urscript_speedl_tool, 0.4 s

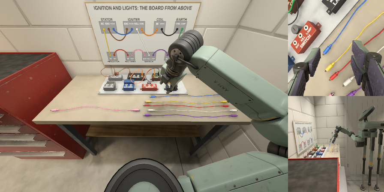R 115 301 401, 1 88 48, 65 36 -67, 50. Base. Head 0 43. Camera 442, 0 68 73, 100 0 0

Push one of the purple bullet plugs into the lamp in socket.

speedl(in_tool([-0.105, 0.013, -0.014, -0.34, -0.23, 0.57]), a=5)
rq_move(149)
set_base([0.000, 0.000, 0.000])
set_head([0.00, 0.00])
